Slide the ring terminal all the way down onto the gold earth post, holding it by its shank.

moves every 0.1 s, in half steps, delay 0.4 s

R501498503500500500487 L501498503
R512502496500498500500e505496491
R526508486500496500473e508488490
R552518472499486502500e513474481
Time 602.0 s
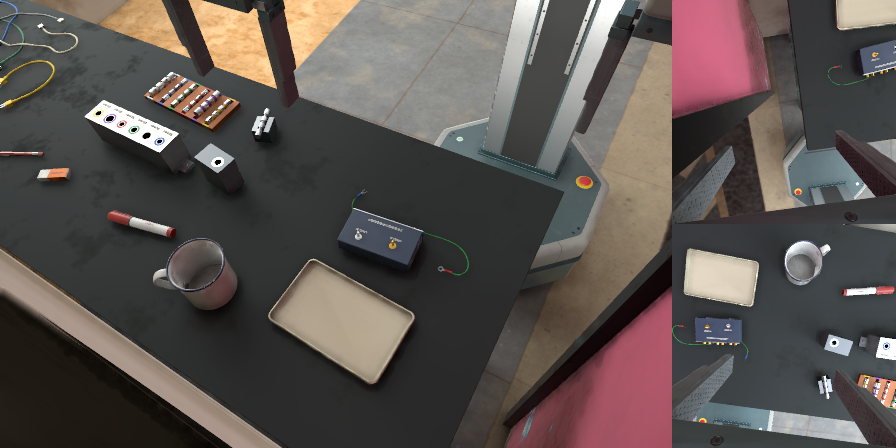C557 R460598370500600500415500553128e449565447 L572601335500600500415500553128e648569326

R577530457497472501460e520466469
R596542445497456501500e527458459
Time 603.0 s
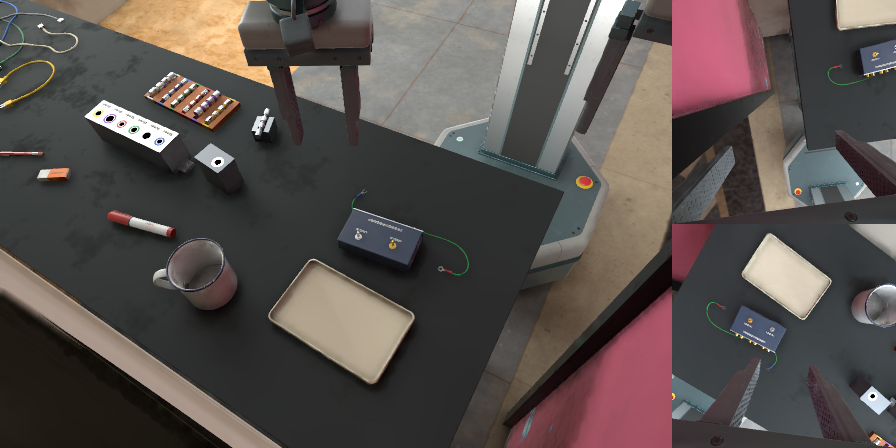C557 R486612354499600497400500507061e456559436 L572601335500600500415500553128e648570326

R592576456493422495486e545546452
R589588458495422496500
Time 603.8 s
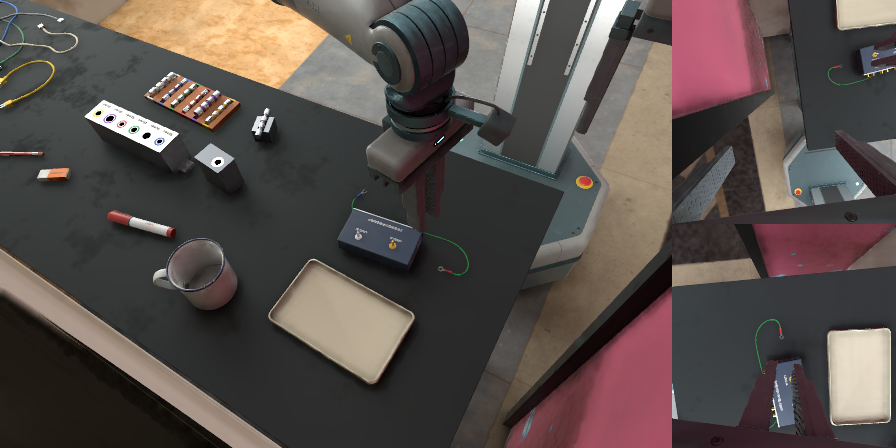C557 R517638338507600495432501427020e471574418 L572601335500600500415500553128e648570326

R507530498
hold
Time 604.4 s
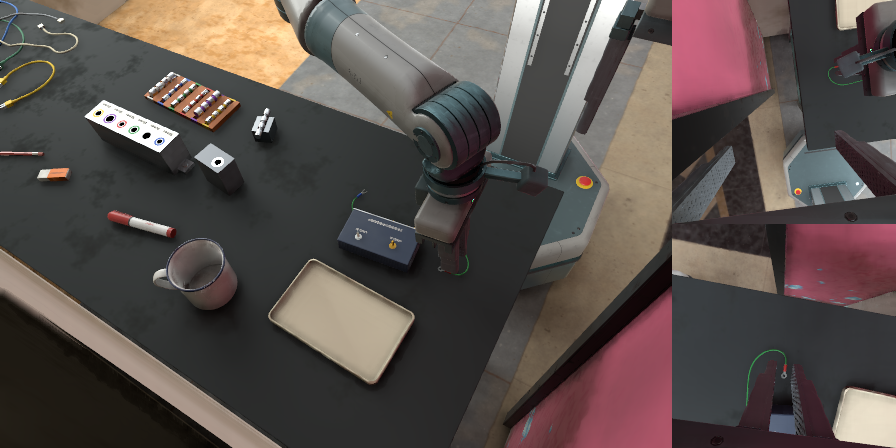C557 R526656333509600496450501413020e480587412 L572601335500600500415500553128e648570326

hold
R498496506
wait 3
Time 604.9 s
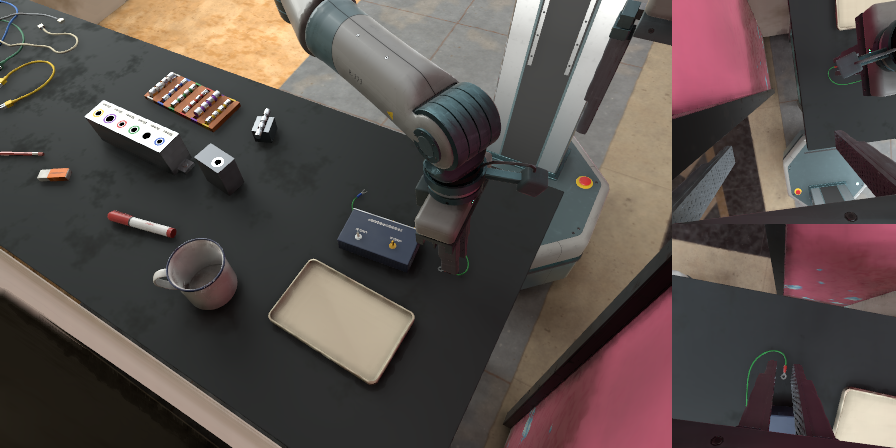C557 R526656333509599495450500413020e480587412 L573601335500600500415500553128e648570326

R501498503498500499493
R501500503
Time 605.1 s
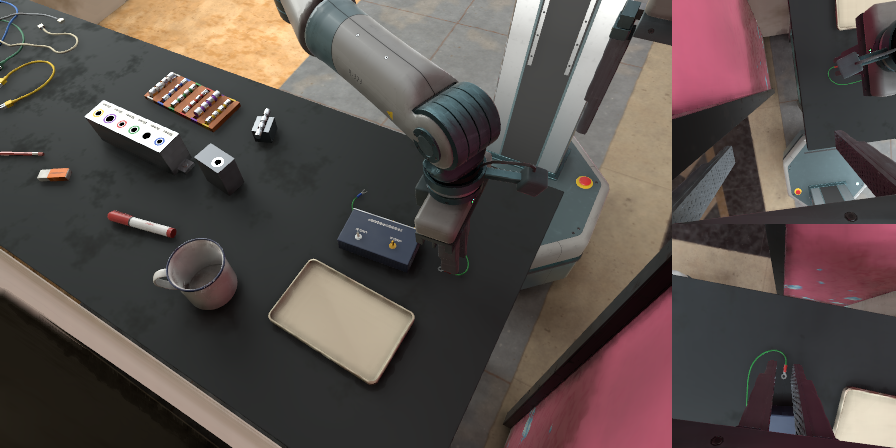C557 R526656334509599495450500414020e480587412 L573601335500600500415500553128e648570326

R499504502
R499508502
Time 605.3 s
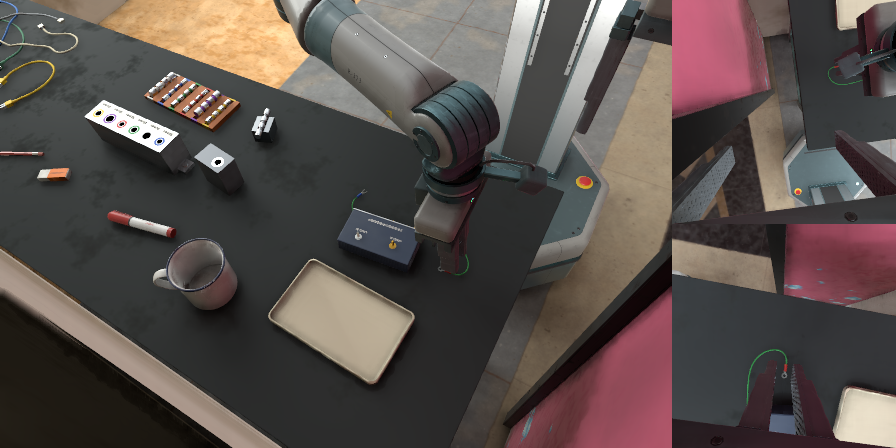C557 R526656334509599495450500414020e480587412 L573601335500600500415500553128e648570326

R499510502498500499500
R500512500
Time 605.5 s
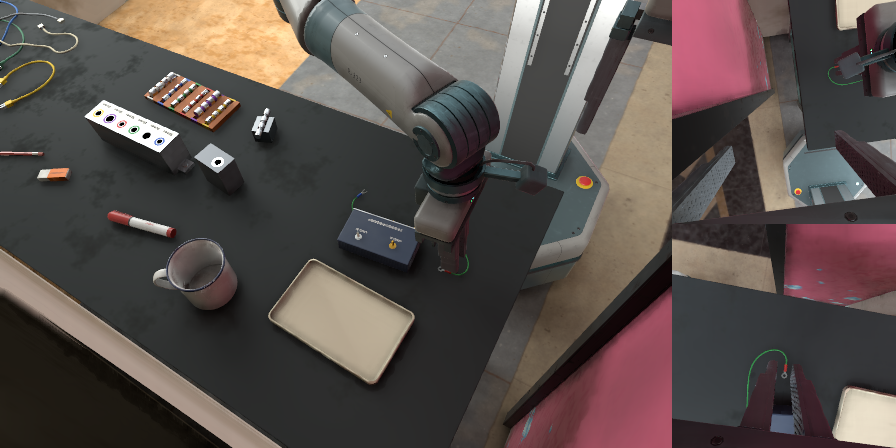C557 R526656334509599495450500414013e480587412 L573601335500600500415500553128e648570326

R500512500498498499500
R502510501499498497500
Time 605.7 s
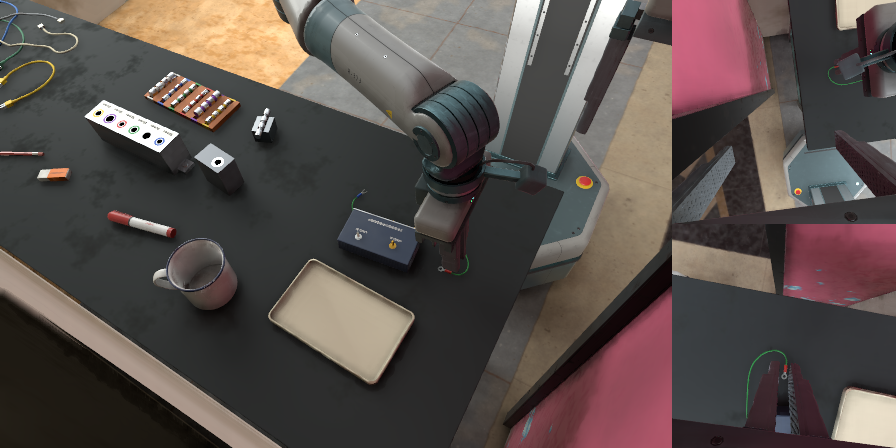C557 R526657334509599495450500414013e479587412 L573601335500600500415500553128e648570326

R502510501
R502508501496500499500
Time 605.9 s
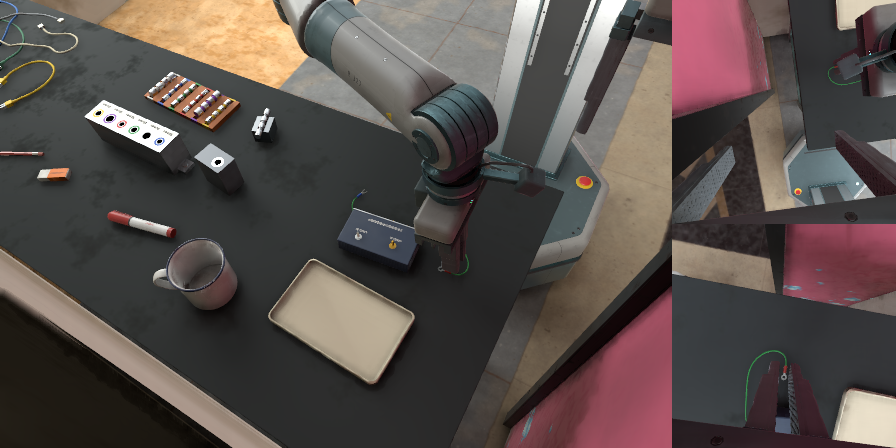C557 R526658333509599494450500413013e479588412 L573601335500600500415500553128e648570326

R502510501
R502510501498500499500
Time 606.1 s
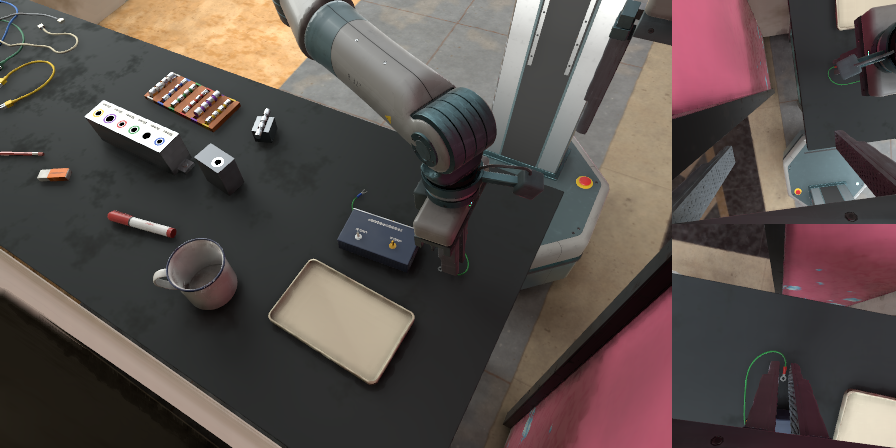C557 R526659333509599494450500413013e479589413 L573601335500600500415500553128e648570326

R502510501
R502508501
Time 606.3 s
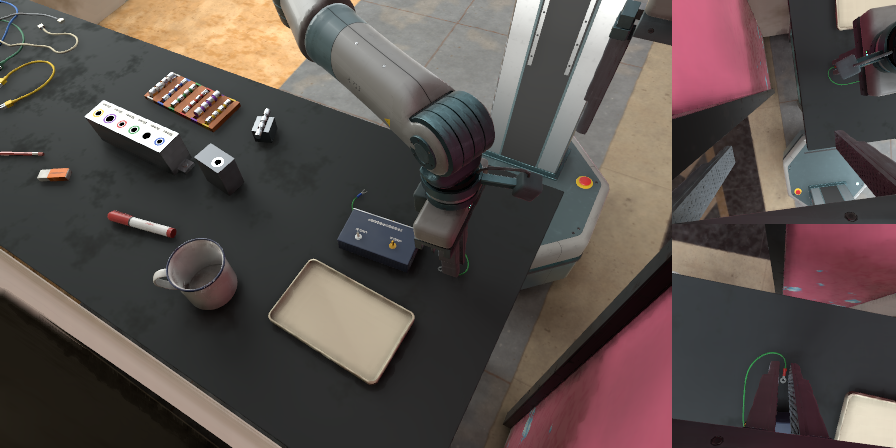C557 R527660333510599494451500413013e480589413 L573601335500600500415500553128e648570326

R502506501
R502506501
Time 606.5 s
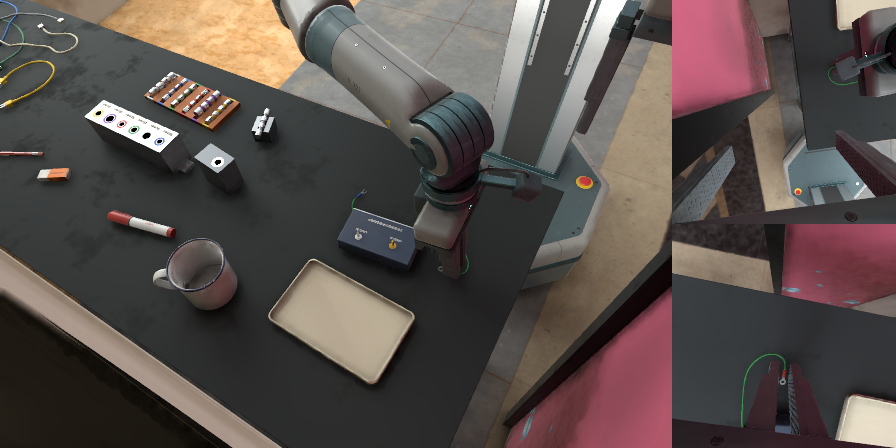C557 R527661333510599493450499413013e479590413 L573601335500600500415500553128e648570326

R504504501
R504504501
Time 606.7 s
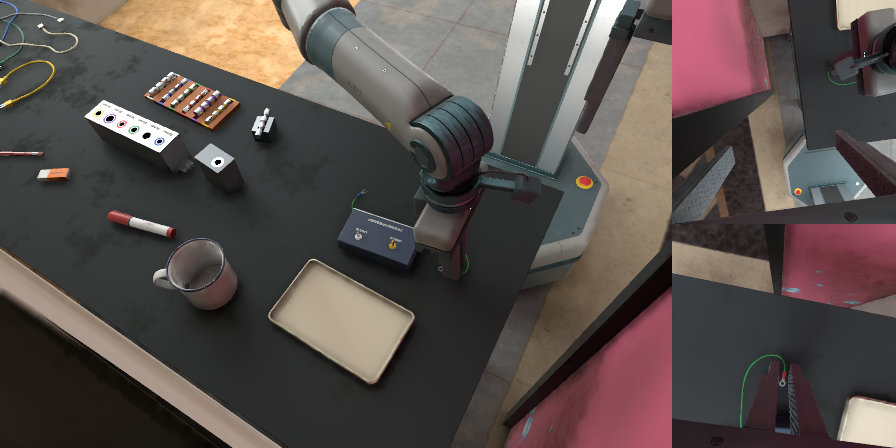C557 R527662333511599493450499413013e480591413 L573601335500600500415500553128e648570326

R502504501
R502504501
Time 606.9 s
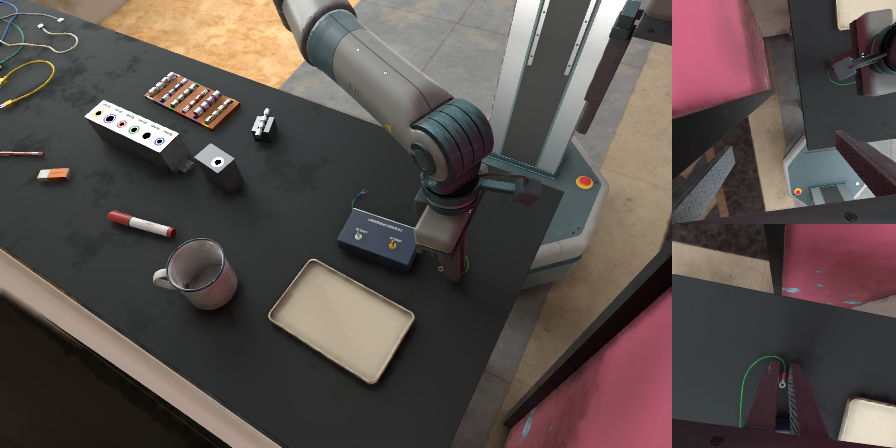C557 R527663333511599493450499413013e480591413 L573601335500600500415500553128e648570326

R502504501
R501504503
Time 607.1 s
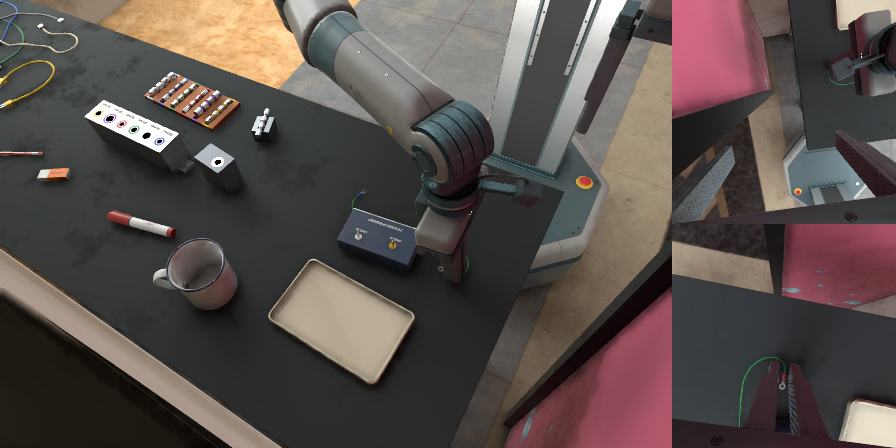C557 R527663333511599493451499413013e480591413 L573601335500600500415500553128e648570326

R501504503
R501504503
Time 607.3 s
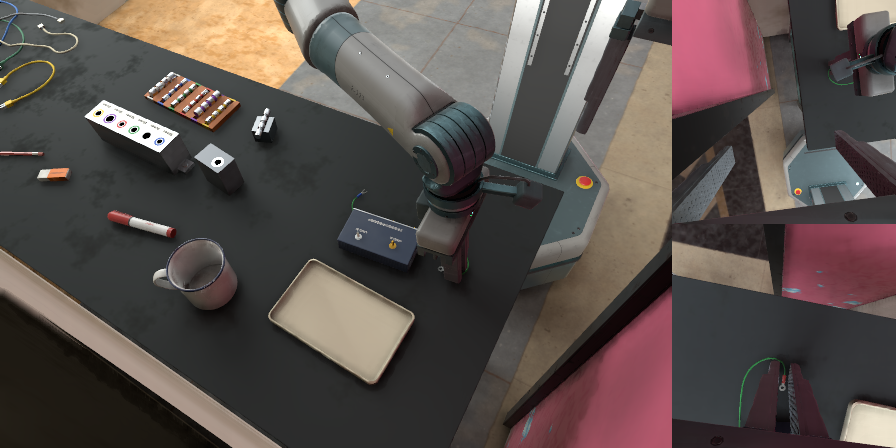C557 R528664332511599493451499413013e480592413 L573601335500600500415500553128e648570326

R502504501
R502504501500500500488
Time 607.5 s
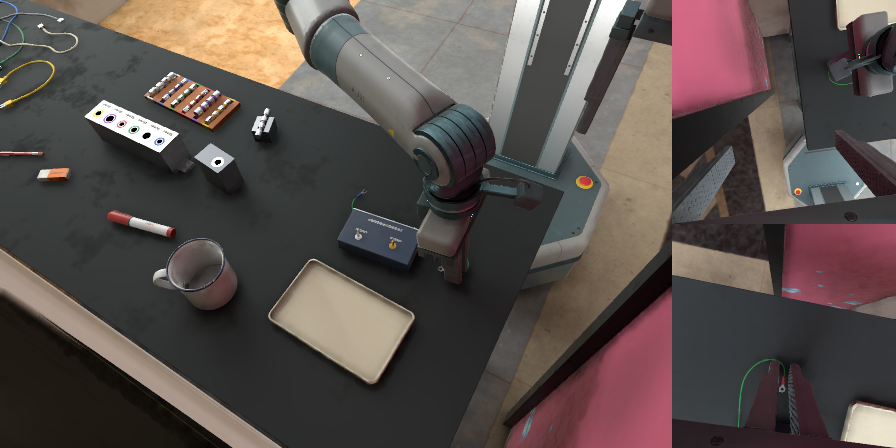C557 R528664332511599493451499413013e481592412 L573601335500600500415500553128e648570326

R499498502
hold
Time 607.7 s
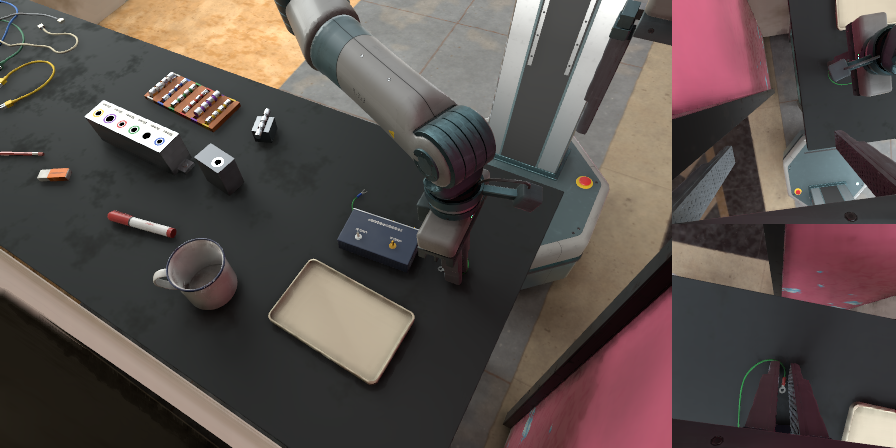C557 R528665332511599493451499413013e481592412 L573601335500600500415500553128e648570326

hold
R499498504
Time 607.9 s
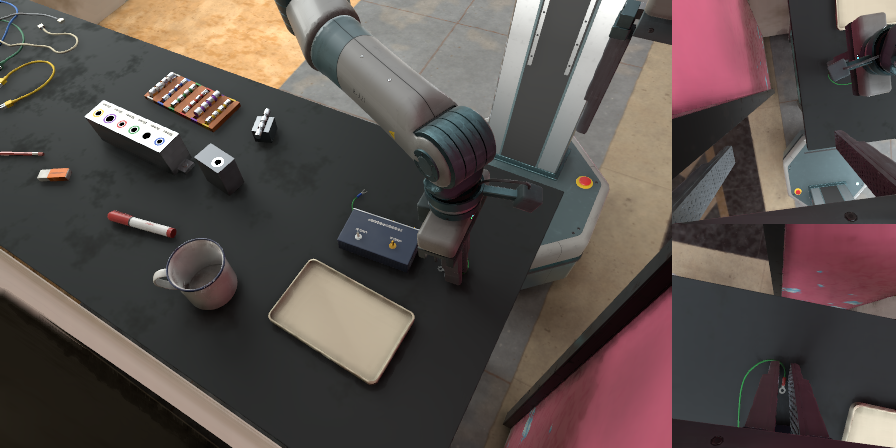C557 R528665332510599493450499413011e481593412 L573601335500600500415500553128e648570326

hold
hold
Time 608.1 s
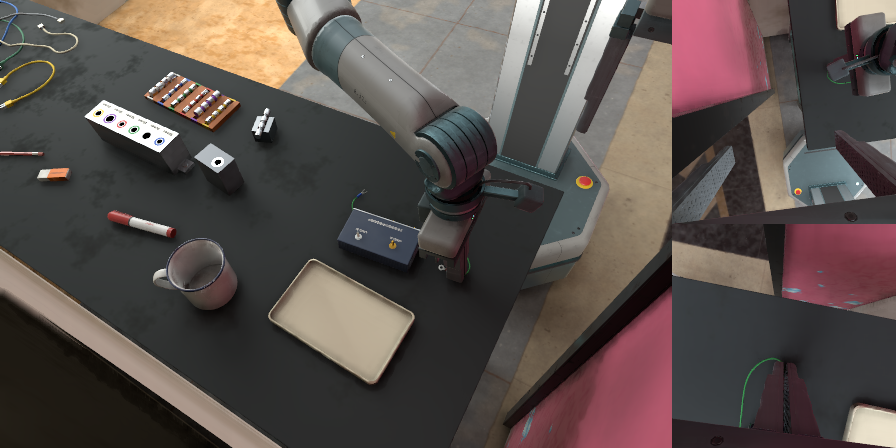C557 R528665332510599493451499413003e481593412 L573601335500600500415500553128e648570326

R499496502493500489500
R499496502488500479500
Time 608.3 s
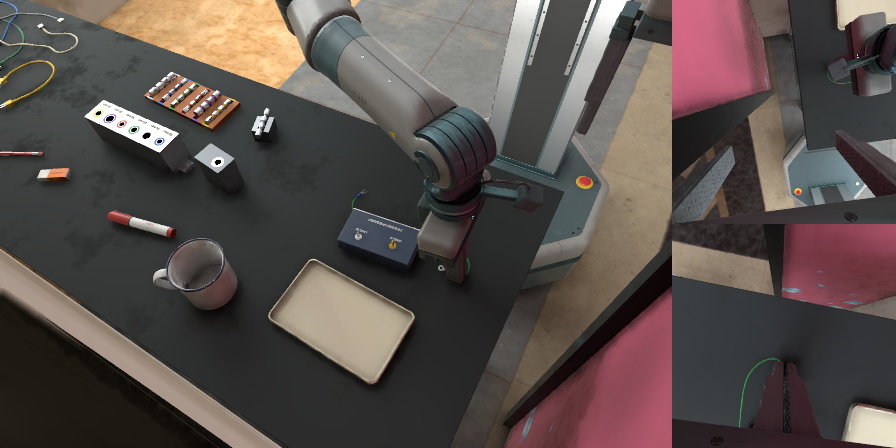C557 R528665332511599493451499413003e481593412 L573601335500600500415500553128e648570326

R497496503485500471500
R496496505483500471500
